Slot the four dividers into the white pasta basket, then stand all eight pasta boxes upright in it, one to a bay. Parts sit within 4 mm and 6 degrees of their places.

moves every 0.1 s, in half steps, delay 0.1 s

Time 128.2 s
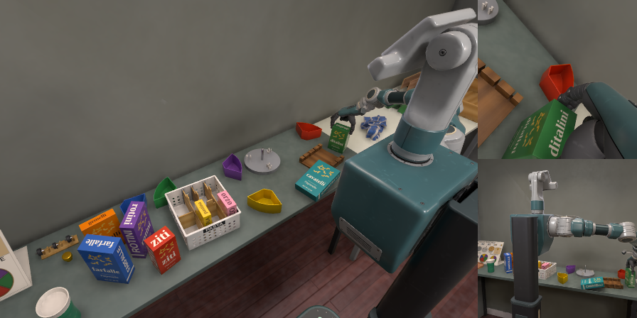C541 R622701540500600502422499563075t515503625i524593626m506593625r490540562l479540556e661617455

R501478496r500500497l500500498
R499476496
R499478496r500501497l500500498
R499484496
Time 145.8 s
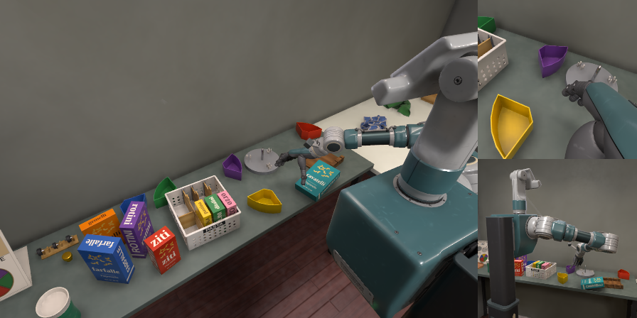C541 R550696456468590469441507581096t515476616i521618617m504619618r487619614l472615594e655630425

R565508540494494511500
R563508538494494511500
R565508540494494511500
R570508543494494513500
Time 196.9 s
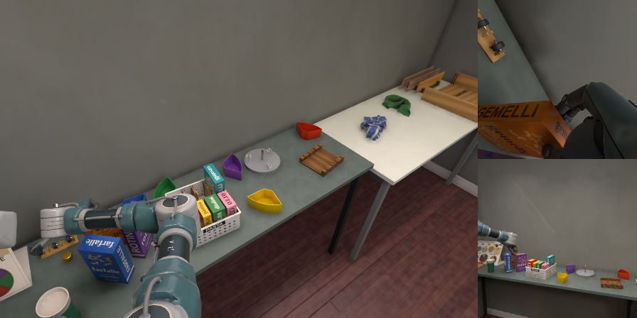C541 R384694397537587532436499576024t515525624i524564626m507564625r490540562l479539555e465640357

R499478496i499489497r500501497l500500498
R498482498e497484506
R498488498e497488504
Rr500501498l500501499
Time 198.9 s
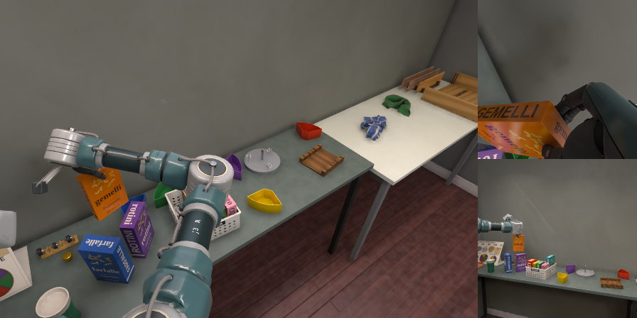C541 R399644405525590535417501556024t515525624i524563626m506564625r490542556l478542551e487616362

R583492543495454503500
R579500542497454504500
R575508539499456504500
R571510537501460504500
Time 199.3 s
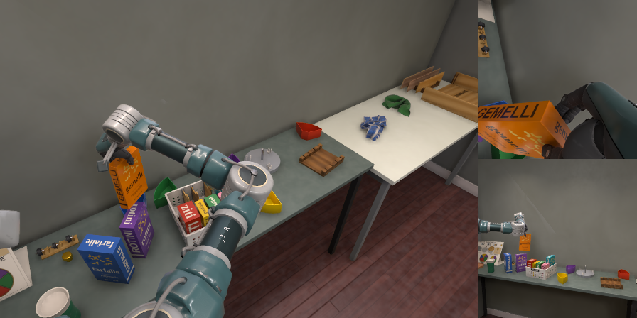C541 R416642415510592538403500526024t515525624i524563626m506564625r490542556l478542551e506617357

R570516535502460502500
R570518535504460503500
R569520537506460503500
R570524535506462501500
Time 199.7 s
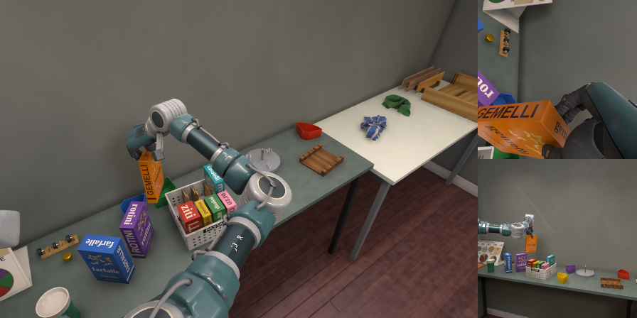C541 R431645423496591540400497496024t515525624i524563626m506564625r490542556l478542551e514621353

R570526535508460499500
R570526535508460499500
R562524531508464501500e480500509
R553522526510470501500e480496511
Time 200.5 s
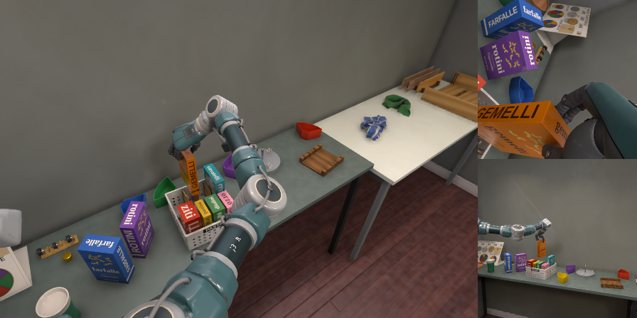C541 R455654437475587543412498452024t514525624i524563626m506564625r490543556l478542551e510623354

hold
hold
hold
R499498496502500500500
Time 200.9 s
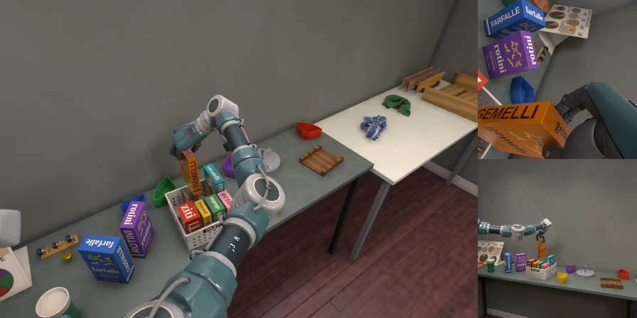C541 R455654437475587543412499452024t514525624i524563626m506564625r490543556l478542551e510623355

R497496495
Rt503519495i497488496m500493497
hold
hold
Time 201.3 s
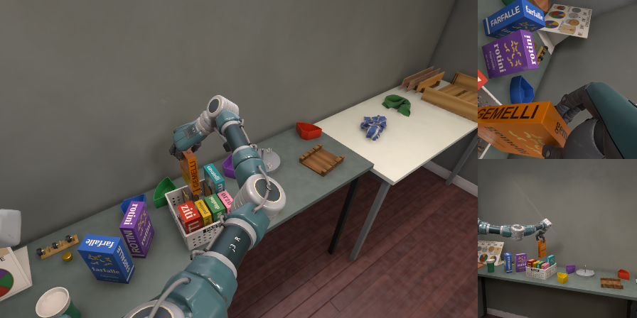C541 R455654437475587543412499452024t514525624i524563626m506564625r490543556l478542551e510623354

R497500495
R497504495500502500500
R496516497
R496526497500502500500
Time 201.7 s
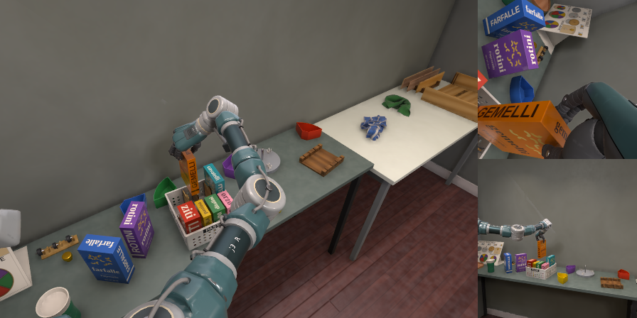C541 R455655437475587543412499452024t515525624i523563626m507564625r490543556l478542551e510624354

R496538497500502500500
R497542495
R499534496
R499522496
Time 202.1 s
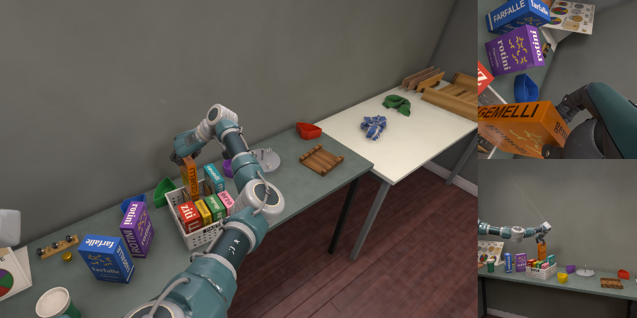C541 R454663438476587543411498454024t515525624i523563626m507564625r490543556l478542551e510627354

hold
hold
R499496496
R499498496
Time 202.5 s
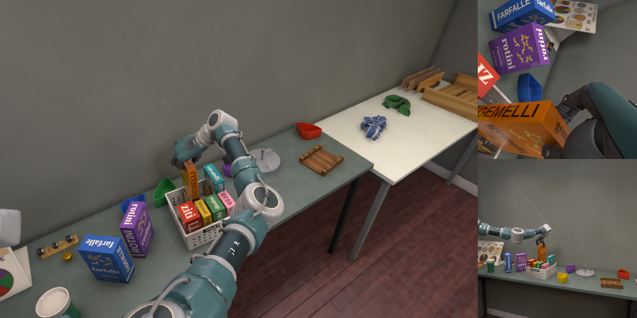C541 R454666438476587543411498453024t515525624i523563626m507564625r490543556l478542551e510629353

hold
hold
R499500496500498498500
R499502496
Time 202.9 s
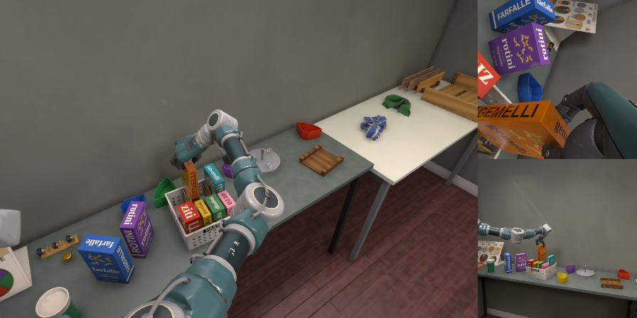C541 R454666438476587543411499454024t515525624i523563626m507564625r490543556l478542551e510629353

R498506498499498496500
R498510498t501518495
R497512495
R499514496
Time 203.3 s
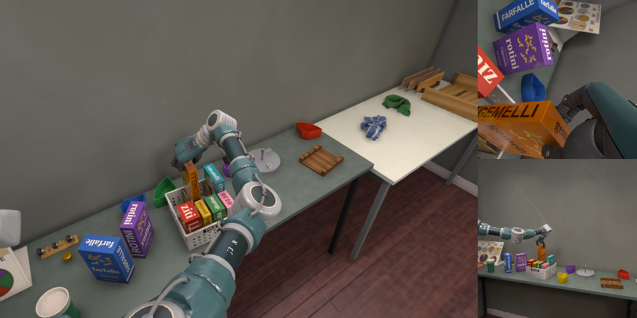C541 R454668438477588542412500452024t515525624i523563626m507564625r490543556l478542551e508629354

R499512496
R499508496
R499506496
hold
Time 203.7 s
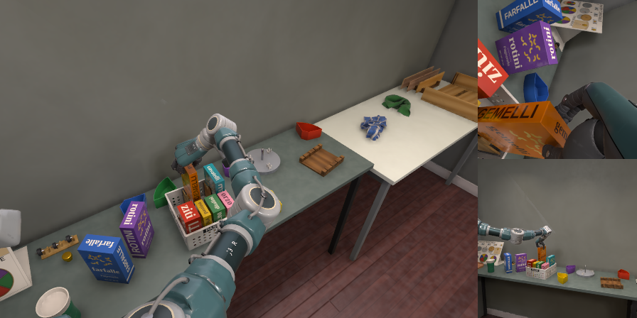C541 R454671438477588542412500452024t514525624i523563626m507564625r490543556l478542551e508630354

hold
hold
R499498496
R499500496
R499502496
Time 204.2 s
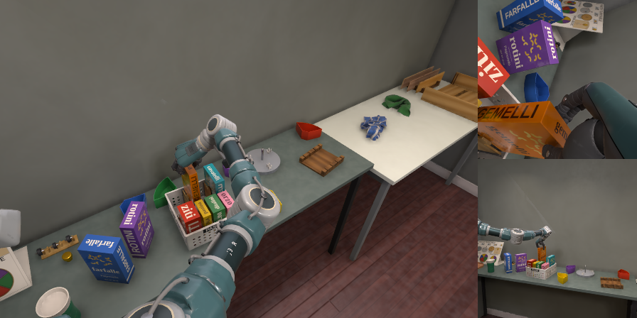C541 R454671438477588542412500452024t514525624i523563626m507564625r490543556l478542551e508631354

R499506496
R499510496
R499514496
R499510496
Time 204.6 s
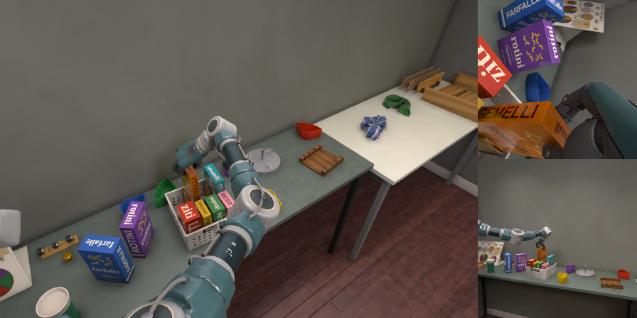C541 R454673438477588542412500452024t514525624i523563626m507564625r490543556l478542551e508631354

R498506498
hold
hold
hold
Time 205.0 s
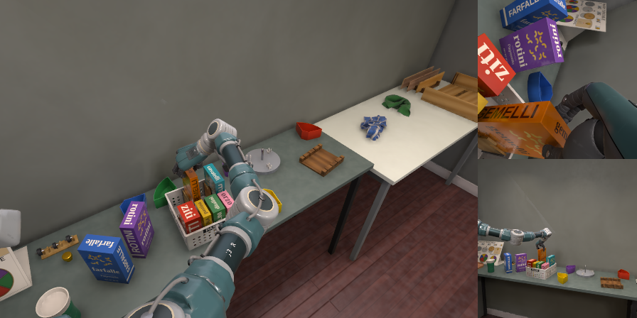C541 R454675438477588542412500452024t514525624i523563626m507564625r490543556l478542551e507632354

R499502494
R499510494
R499522494500500502500
R499530496e492506501
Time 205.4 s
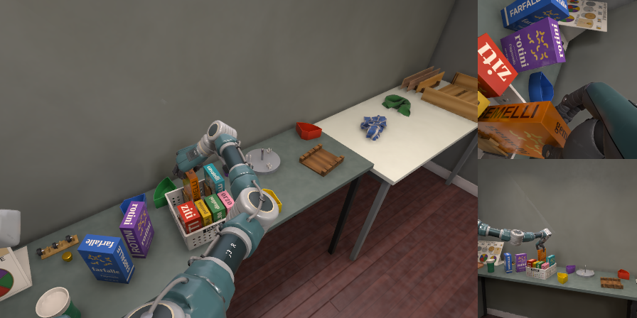C541 R454677437477588542412500452024t514525624i523563626m507564625r490543556l478542551e507633353

R499540496
R499544496
R499546494
R499538496
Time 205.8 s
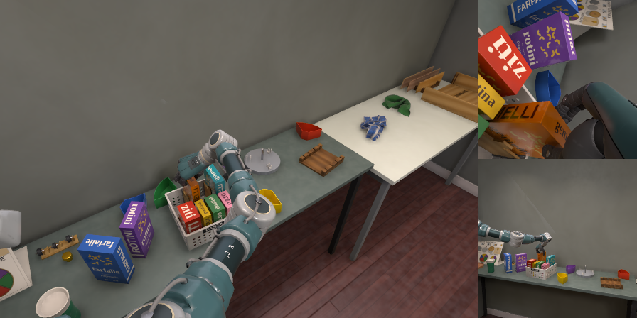C541 R454686437476588542412499452024t514525624i523563626m507564625r490543556l478542551e506636353

R499528496
R497518495
R499510496
R501506496
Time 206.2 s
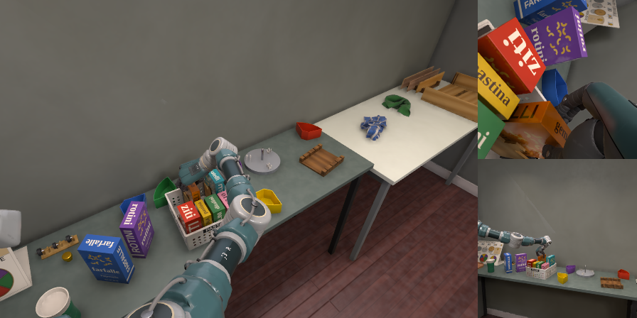C541 R454693437476588542412499452024t514525624i523563626m507564625r490543556l478542551e504638353

hold
R499500496
Rt503518496i499487496
hold
Rt502514497i499491497m500495498
Rt501505499i499497499m500499499
Rt499500500i499501500m500501500
Rt500499500i500501500m500501500
Rt500498500i500502500m500502500
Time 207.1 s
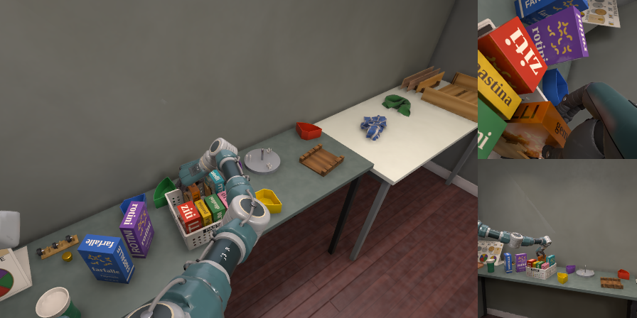C541 R454693437476587542412499452027t514523625i523565626m507565625r490543556l478542551e503639353

Rt500498500i500502500m500502500
R499500496t500495500i500507500m500507500r500499501l500499501
Rt501495500i500509500m500507500r500499502
Rt501498500m500506500r500498506l501498505
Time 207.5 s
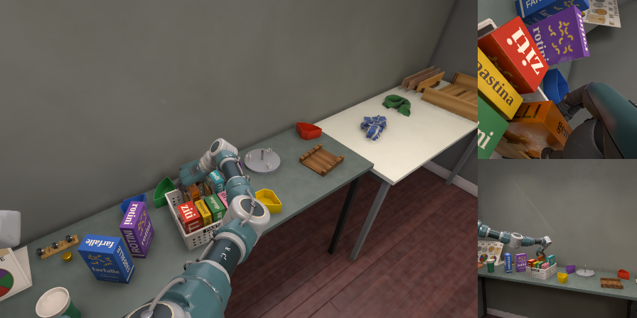C541 R454693437476588542412499452036t514520625i523570626m507570625r490542556l478541551e503639353

Ri501503500r500499504l501499504
Rl501498504
R498492498r500498503l500499504
R498486498r500498503l500500504
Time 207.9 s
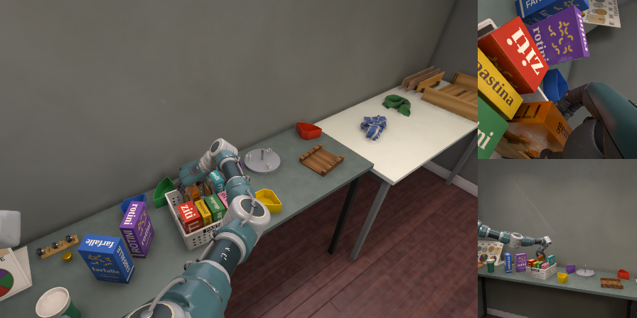C541 R454693437476588542412499452041t514518624i524575626m507575625r490541561l479539556e503639353

R499474496r500499503
R499464494
R499456496r500501501
R499456496r500501501
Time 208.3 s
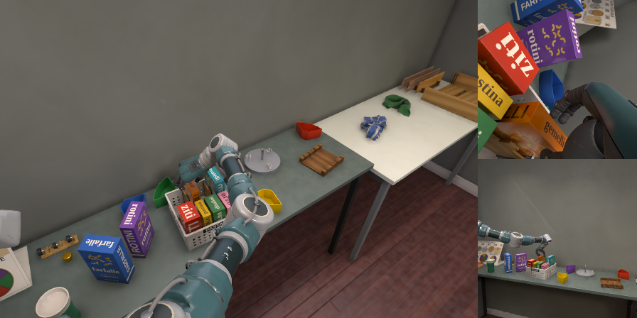C541 R454688437476587542412499452041t514519624i524575626m507575625r490539564l478539560e505637353

R498462498r500501501
R499474496
R499486496r500500501
hold
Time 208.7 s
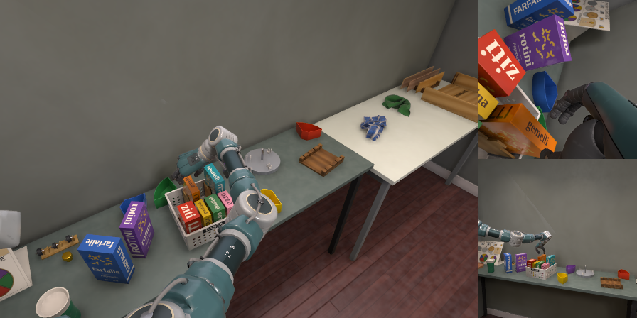C541 R454681437476588542412499452041t514519624i524575626m507575625r490540566l478539560e507635353

hold
R497498495
hold
Rt500494501i500509500m499504501r500500501
Rt499476500i499523497m499519499r500500512l501498505
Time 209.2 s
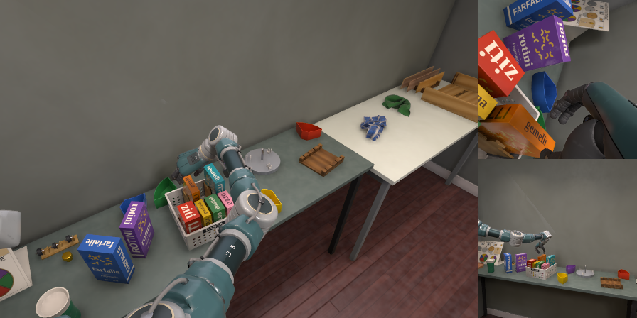C541 R454681437476588542412499452041t514519624i524575626m507575625r490540566l478539560e507635353

Rt499462494i498540490m499538493r497523541l499507529
Rt501459485i497544482m498544486r494564545l494541544
Rt501469483m498535485r495581524l489579522
Rt501483486r500565497l490574495
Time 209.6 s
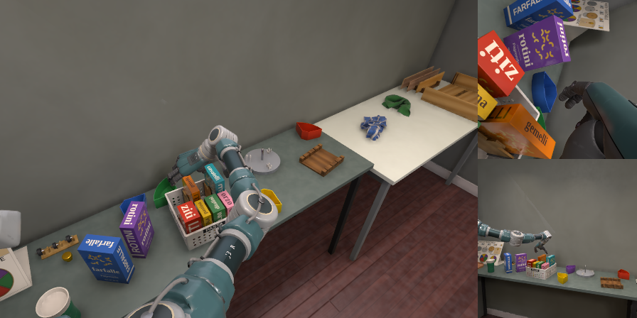C541 R454681437476588542412499452096t514481620i522615617m505612619r487564609l477548592e507635353

Ri500504497m500507495r503531489l497541481
Rm500502498r502512493l501514487
Rt500502502i500497502m500496503r501498502l504497503
R491496491498502500500t500508508i500491507m500490508r500491508l502497503
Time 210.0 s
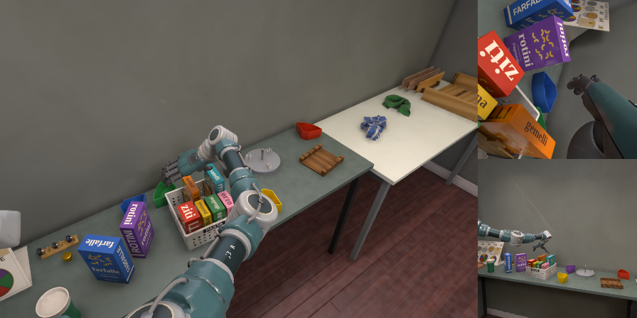C541 R454681437476588542412499452096t515464606i521629607m504630609r487629606l469622587e507635353

R485494482496504499500t500509508i500495504m500496503r500495504l501498502
R472492468494508499500t500503502i500499501m500500499r500497503l500499501e519500493
R460490454490512501500t500498499i500500501m500498502r500498501l500498502
R447488437486514500500t500500501i500496503r500497503
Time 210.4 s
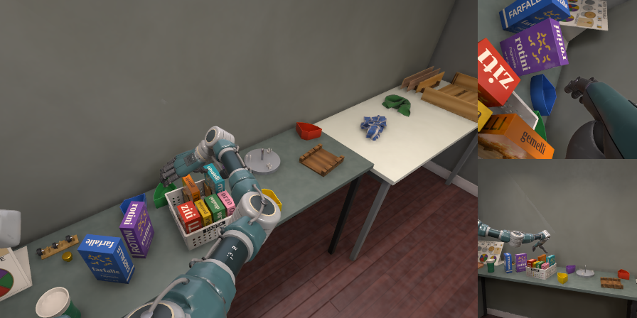C541 R451680434478589540411498455096t515472613i521623612m504624613r487623611l472617592e510635352

R436486428484516500500t500502502i500495504m500496504
R429486423482518499500t500504502i500496503m500496502
R427490420480520499500t500504502e513498492
R427494418480522497500i500498501e509494497
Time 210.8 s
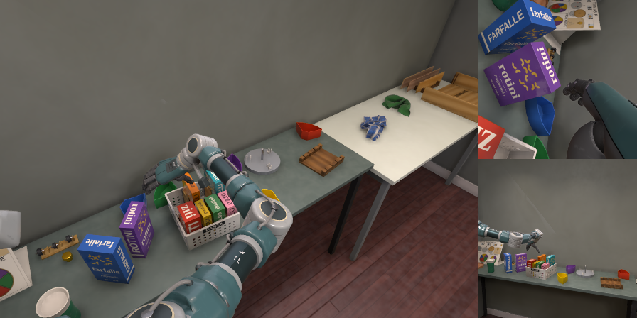C541 R439678419482593532406494466096t515473614i521619616m504620617r487620614l472615594e515636348

R425494418482522497500t500501500i500499500e502496500
R425496418482520497500t500502501i500498501
R425496418480520497500t500507503i500496502m500498501
R425498418480522497500t500501501i500501500m500501500
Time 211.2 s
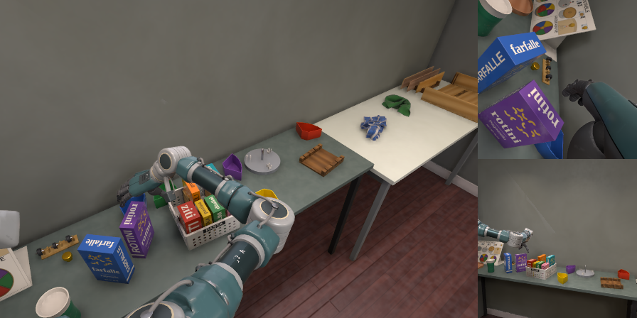C541 R424677402489597521402492482096t515476616i521617617m504618617r487620614l472615594e516635348

R425498418482522495500t500498499m500501500
R427496420485522494500
R430496425485520494500
R441498435484518496500e463500517
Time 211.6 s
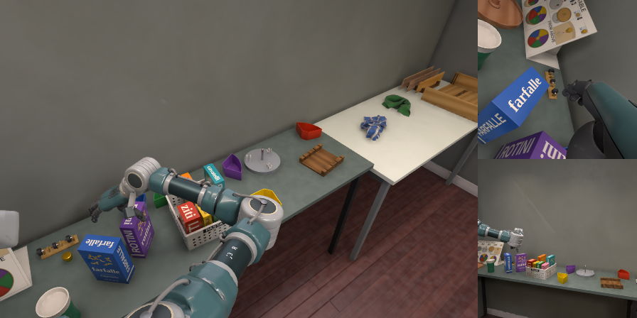C541 R408677385495599510400495499096t515477616i521618617m504619618r487620614l472615594e510636351

R453498447488514496500
R467498463492510497500
R479498477496506497500
R490500488
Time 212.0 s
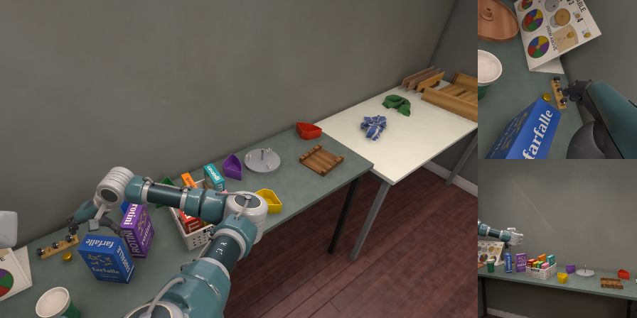C541 R398677373498600502400498510096t515476616i521618617m504619618r487620614l472615594e503636354

hold
hold
hold
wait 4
R498506498
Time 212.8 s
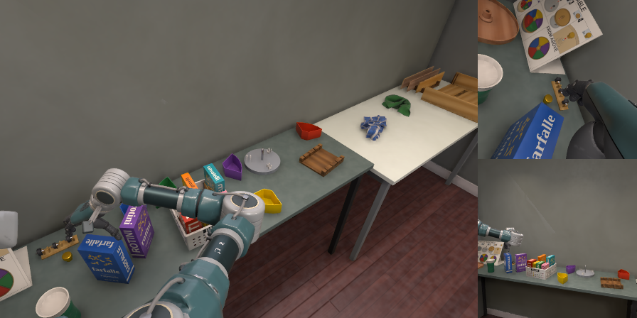C541 R397677372499600501401499511096t515476616i521618617m504619618r487620614l472615594e502636355

R498512498500502500500
R496520497
R496528497
R496534497
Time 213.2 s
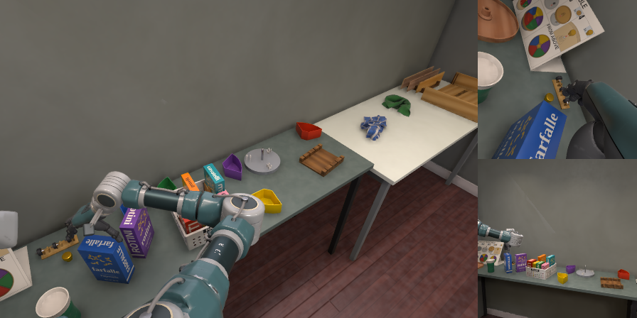C541 R397680372499600501401499512096t515476616i521618617m504619618r487620614l472615594e502637354

R497536495498500500500
R498532498
R498526498
R498518498
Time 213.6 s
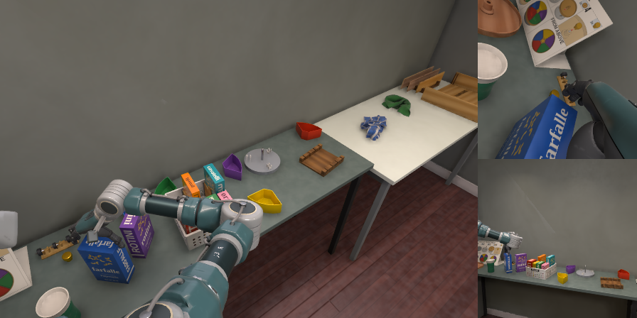C541 R397687372499600500401499512096t515476616i521618617m504619618r487620614l472615594e501641353

R498512498
hold
hold
hold
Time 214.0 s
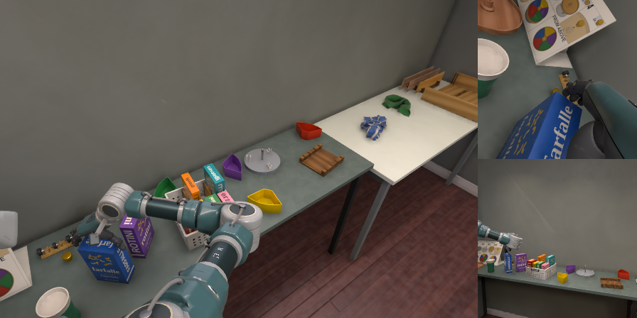C541 R397689372499600500401499512096t515476616i521618617m504619618r487620614l472615594e501642352

Rt500504503i500494503m500495503r500494504l500495504
hold
Ri500495503m500496503r500494504l500495504
Rt500502501i500497502m500496503r500494503l500494504
Rt500502501i500498502m500496503r500494503l500493505
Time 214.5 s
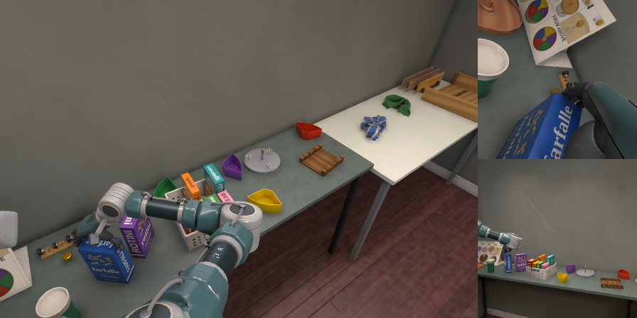C541 R397689372499600500401499512096t515480619i521612620m504614621r487613619l472608600e501642352

Rt500502501i500497502m500495503r500494502
Rt500504502i500496503m500495503r500495501
Rt500505503i501500500m500495502r500496501l500496502
Rt500502502m500494501r500498501l500495502
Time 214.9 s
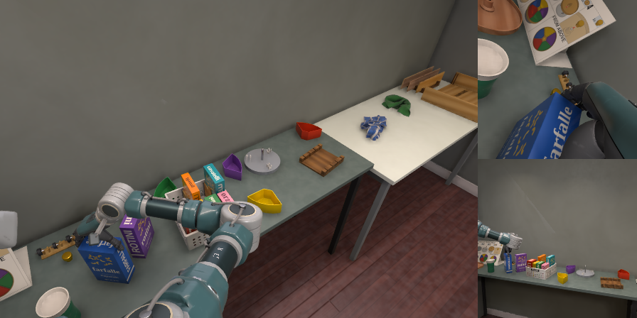C541 R396689372499600500401499512096t515483620i521611622m504608625r487606621l472600605e501642352

Rt500500499i500500499m500494500l500495502
Rt500510503i500494502m500499500l500505497
Rt500521505i499489504m500497501r500498501
Rt500530506i499485505m500493501r500496501
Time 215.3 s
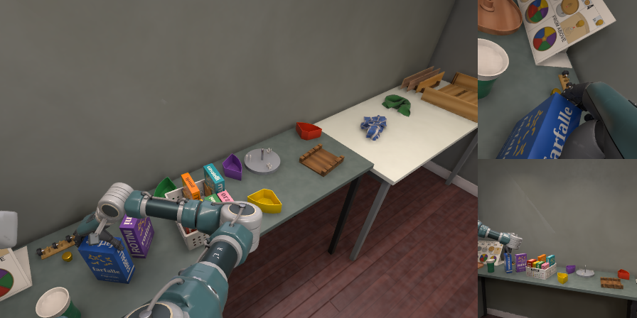C541 R396689372499600500401499512096t515484621i521609622m504606625r487606622l473595607e501642352

Rt500530505i499485504m500490501r500495501
R496500497l499504498
R496494497t500527504i500485504r501494501
R498488498
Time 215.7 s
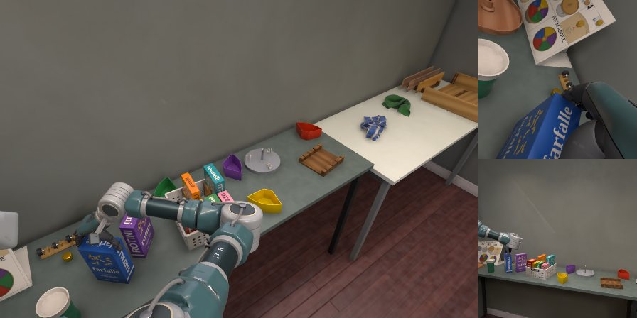C541 R397689372499600500401499512096t515487622i521607623m504606625r487606622l473599605e501642353

R498480498
R499476496
R499478496
R498484498
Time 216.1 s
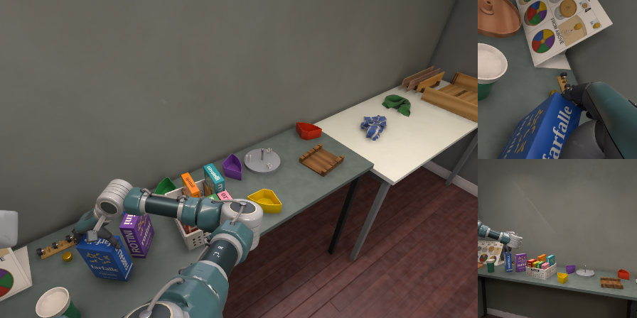C541 R397686372499600500401499512096t516487622i521608623m504607625r487606621l473599605e501641353

Rt498526504m500489502r500493502
hold
hold
R498488498
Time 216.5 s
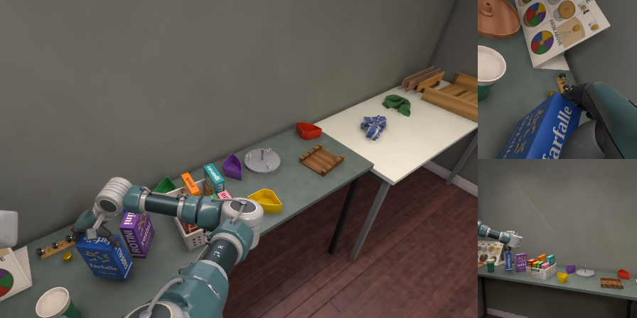C541 R397684372499600500401499512096t516487622i521608623m504607625r487606622l473599605e501640353

R499474496
R498454498t497526504m501489501r501494501
R500436498
R502414500500502500500e502456514
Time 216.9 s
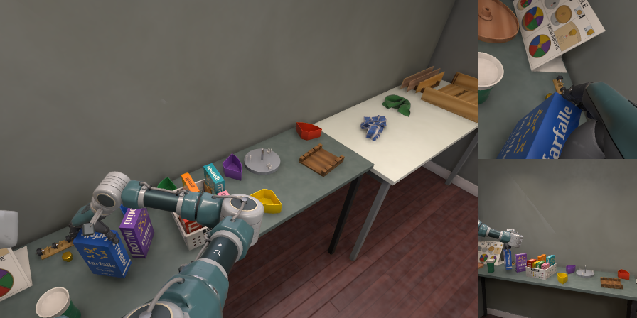C541 R397678372499600500401499512096t515487622i521608623m504606625r487606621l473599605e501638354

R504398503e502448516
R507390509500504500500e502448514
R512392514500508500500e500446512
R521398523500512500500
